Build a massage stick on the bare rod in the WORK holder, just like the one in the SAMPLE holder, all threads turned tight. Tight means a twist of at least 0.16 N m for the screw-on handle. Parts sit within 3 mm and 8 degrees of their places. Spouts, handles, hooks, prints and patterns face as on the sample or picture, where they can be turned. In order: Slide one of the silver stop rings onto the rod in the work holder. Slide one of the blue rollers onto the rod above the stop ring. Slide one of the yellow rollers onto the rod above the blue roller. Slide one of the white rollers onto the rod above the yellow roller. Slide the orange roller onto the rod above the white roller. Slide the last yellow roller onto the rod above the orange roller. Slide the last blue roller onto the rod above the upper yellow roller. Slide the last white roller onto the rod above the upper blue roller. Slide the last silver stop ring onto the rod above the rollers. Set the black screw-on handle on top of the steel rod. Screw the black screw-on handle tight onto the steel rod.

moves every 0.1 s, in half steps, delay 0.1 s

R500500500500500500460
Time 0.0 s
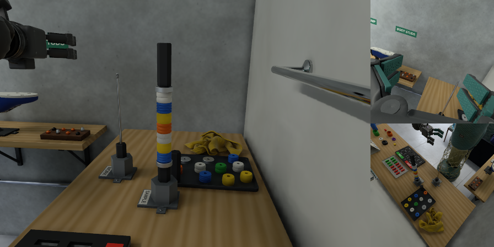C516 R422500405493507599600501507112e361441263

R501500502498502501460
R501500502494508500460
R504498505487516499460
R508496510478524500478
R517494521473530502500
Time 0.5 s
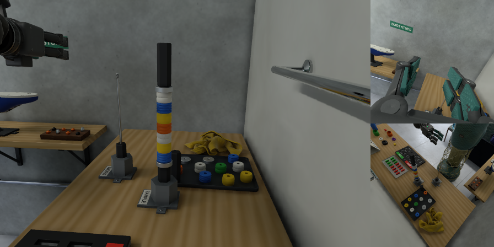C516 R423500405501514599600501499055e358439263

R528492532469536504500
R537490539467540504500
R542490541468542506500
R544490545471542509500
R544490547474544510500
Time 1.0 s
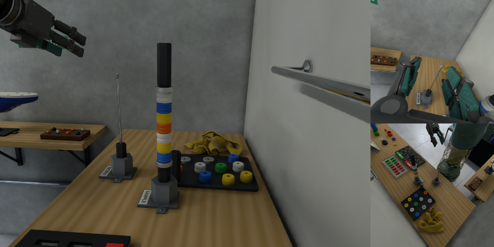C516 R432497414532541586594501465054e353421275

R545492549478546511500
R543494550483548511500e544494558
R544498547487550510500e550494566
R541498550490550506500
R539500556495550504500
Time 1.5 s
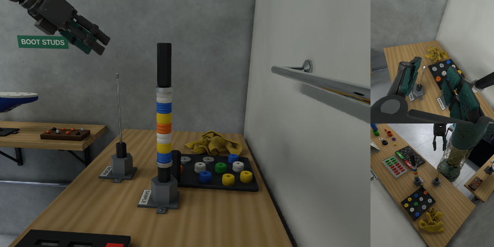C516 R444496426558558557570500429054e360413294

R538504554499552503500
R538508552500552500500
R535508551499552498500
R529508547500550496500
R524508538500546496500
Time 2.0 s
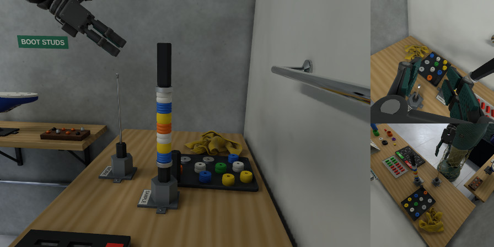C516 R454497440577559524530500405054e370408323

R516506524501534497500
R509502512501522497500
R503500503501512497500
hold
R499500503500502500500
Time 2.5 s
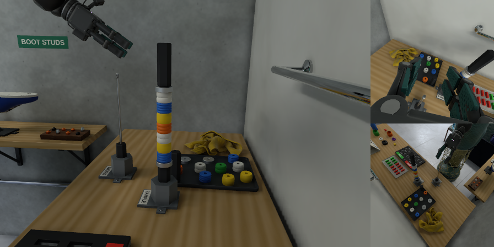C516 R457498444582557506507500400054e372406342

hold
hold
R501500497
R500500496 B500500502
R500500494 B501500504
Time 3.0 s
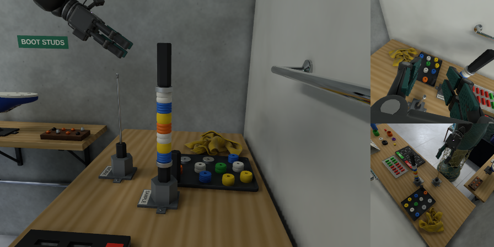C516 R457498444582557505506500400054e372406343

R498500494 B502500505
R498500490500502500500 B502500507
R499500486 B502500509
R497498482500504500500 B503500510
R498500477 B503500512
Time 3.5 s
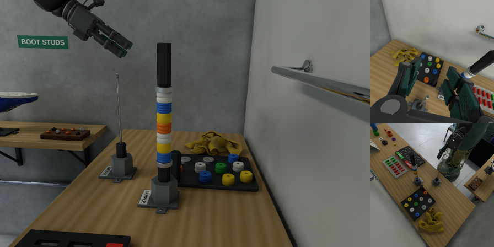C516 R457498446582557507508500400054e374406343

R501502474498504501500 B503500514
R499500470498504501500 B504500515
R497498465500506500500 B505500516
R499500460500506500500 B505500517
R500500455500506500500 B505500519
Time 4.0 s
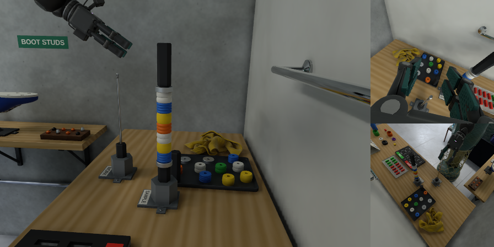C516 R456498448581558507509500400054e377405345

R501500452500508500500 B505500520
R500500451500508500500e485492474 B506500521
R501500448500508500500 B506500522
R501498444500508500500 B506500523
R502498439500510500500 B506500523
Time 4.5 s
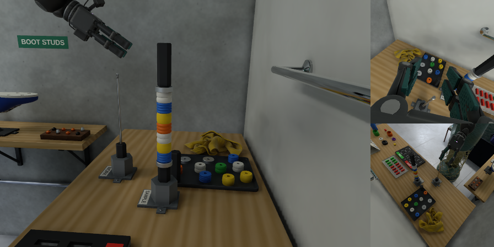C516 R456498450581557509510500401054e382404345

R502500439498510501500 B506500523
R501500437498510501500 B507500524
R501500437500510500500 B507500525
R501500437500510500500 B507500525
R502500435500510500500 B506500525
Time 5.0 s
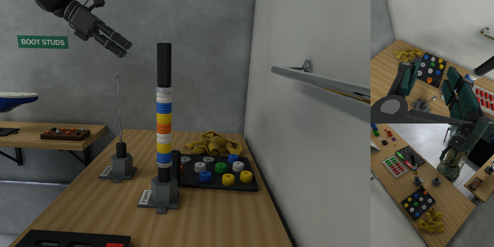C516 R456498451581558509511500401054e388403345

R501498433500510500500 B506500525
R501500433498510501500 B507500524
R503500432498510501500 B507500524
R504500434500510500500 B506500524
R502500435499510498500 B506500524
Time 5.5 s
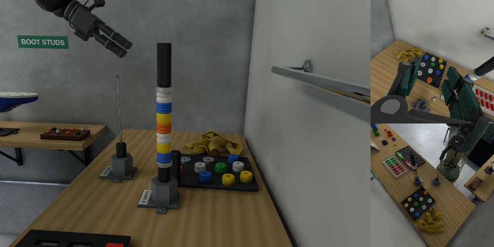C516 R456499451581558509511500401054e394403343

R501498437499510498500 B506500522
R504500438500512500500 B506500521
R504500438500512500500 B506500521
R503500441498510501500 B506500520
R502498445498508501500 B505500518
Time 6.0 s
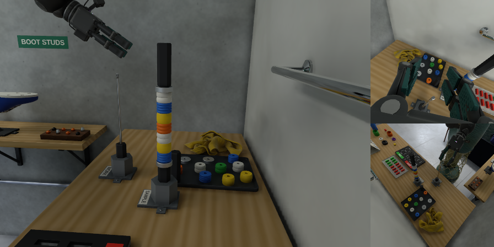C516 R456499450582557508510500400054e399405342

R501500448500508500500 B504500517
R502500450500508500500 B504500516
R503498454500508500500 B504500515
R503500458500508500500 B504500513
R502500463500506500500 B503500512
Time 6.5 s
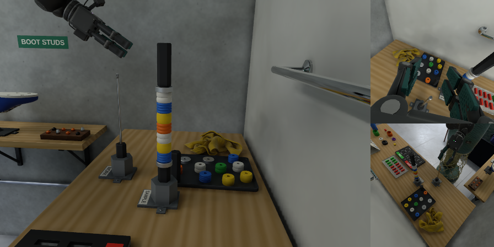C516 R457498448582557508509500400054e403407339

R501498465498506501500 B503500510
R500498468 B502500508
R501500474500504500500 B502500506
R502500478500504500500 B502500505
R504500483500504500500 B501500503
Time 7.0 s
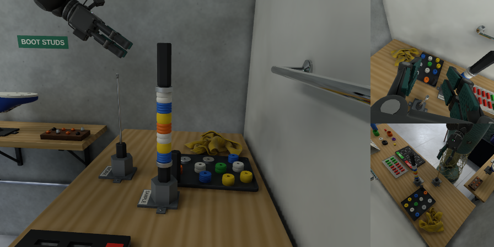C516 R457498446581558507508500400054e405408336

R502500488
R500498489499502498500
R499498492
hold
R499500498
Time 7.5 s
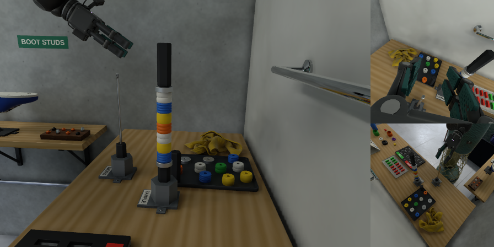C516 R457498443582557505507500400054e405409334

hold
hold
R501500502
hold
R499500503
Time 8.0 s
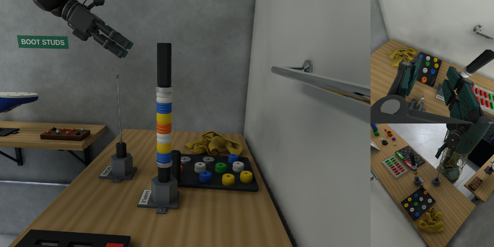C516 R458498443582557505506500400054e405409334

R498500501
Re486486508
Re469470519
Re458460525
Re458462525
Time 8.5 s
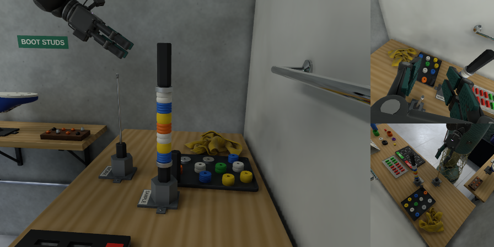C516 R458499443582557505507500400054e402406336

hold
hold
hold
hold
hold
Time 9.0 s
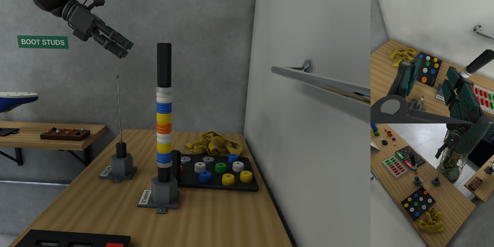C516 R458499443582557505507500400054e397401339

R507506506e513506506
R516514513e534518510
R529528525500504500500e558530527
R544540534500508500500e561526556
R554554545500516500500e556516592
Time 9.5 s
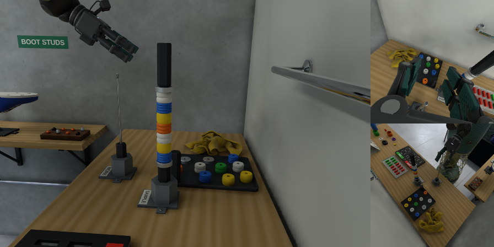C516 R462503447582557504504500400054e403405342

R560558549501522502500
R564564548501526502500
R568566542500528500500
R568568536500526500500
R567570534500524500500e535534605
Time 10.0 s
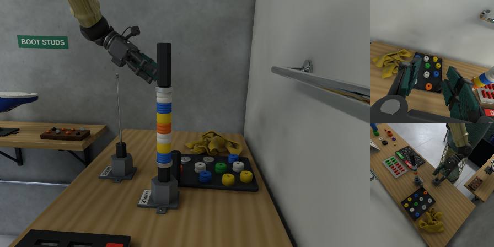C516 R480519458580558485482500402054e418411370

R569570527500524500500e530536602
R568570525500526500500
R567574523499526498500
R568576520499526498500
R566576519501526497500
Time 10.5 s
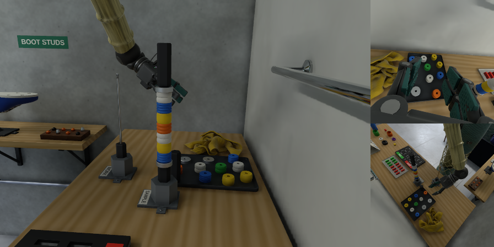C516 R498539465574558466459499409054e428423397

R563574518501524497500
R565576517499522498500
R565578517499520496500
R564580516499522496500
R559580513499522498500
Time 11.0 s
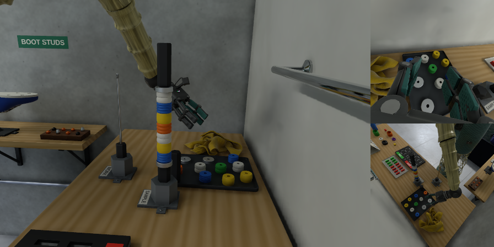C516 R516560470566556450440500420054e438445415

R546574503499522498500
R533568496499520496500
R519548495499514496500
R509530494
R503510497
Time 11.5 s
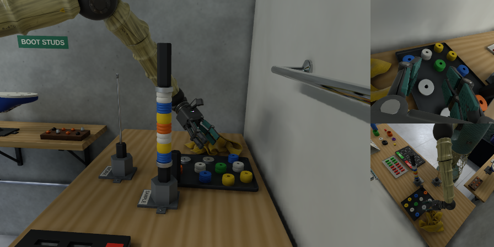C516 R525577470557554438427500432054e444468427

hold
R500498500
hold
R499500498
R501506497
R504514494500502500500
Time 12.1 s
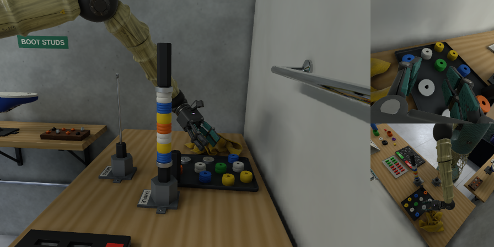C516 R526578470557554439427500431054e444469427

R505526491
R505532491
R504532494
R503526497
R501520497
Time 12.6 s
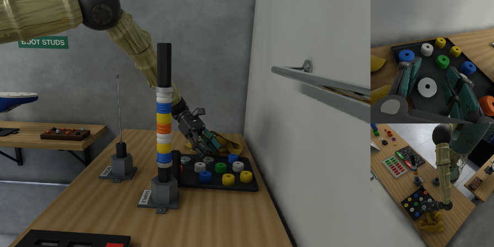C516 R527586468557554438427500432054e445474428

R499516498
R500512500
R500506500
R498502501
R498500501503500501477
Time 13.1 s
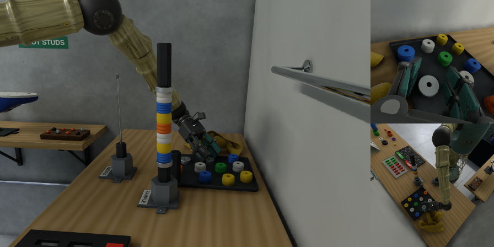C516 R527589468557554438427500432054e446477429

hold
R500498500500500500500
hold
R500496500
R498486501
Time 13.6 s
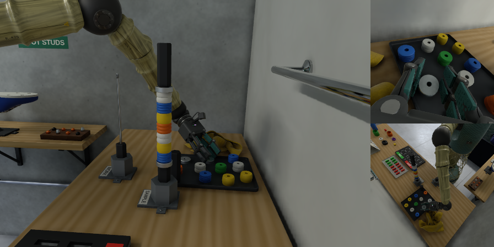C516 R527589468557555439427500432041e446477428

R494472502
R487448501500496500500
R478428498500492500500
R466410490500490500500
R456404485500490500500
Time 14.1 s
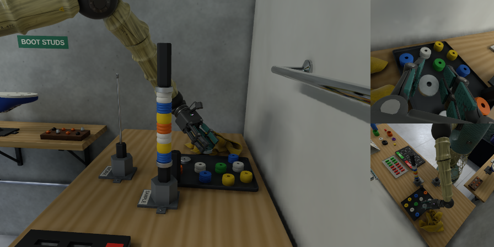C516 R524577468559555441430500429041e445467425

R450404481501490502500
R446406478499490503500
R446408476498490501500
R446408476500490500500e461412451
R443408475500490500500e460416447
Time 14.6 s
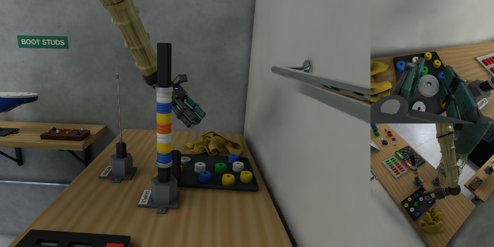C516 R510552462565555448438500422041e438442411

R440410474498490501500
R438412475498490501500
R438414473500490500500
R436414474500488500500
R435414472498488501500
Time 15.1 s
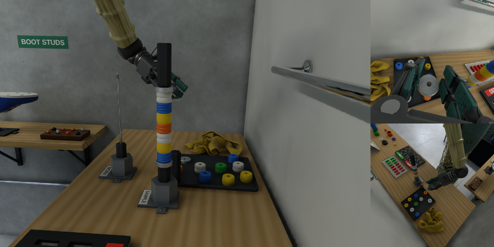C516 R494529455571555456447501415041e427421395

R433418471498488501500
R430424470499488498500
R425428467499486498500
R420436465498488501500
R420458465498490501500
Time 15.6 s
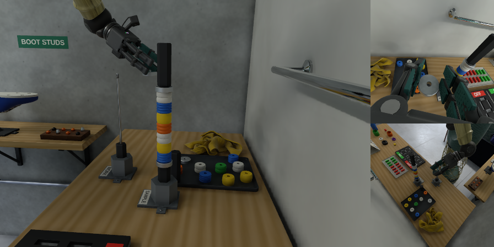C516 R475508447576555465458501409041e412405375

R427480468500492500500
R448496477500494500500
R469506486
R485508495
hold
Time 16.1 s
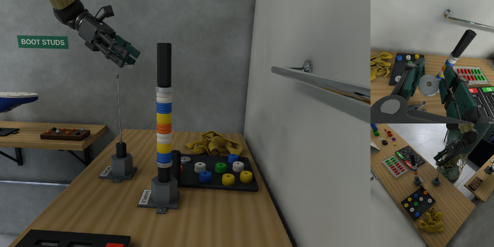C516 R460505440578555470464500407041e404400363

hold
hold
R489498504
R478500511
R471502514
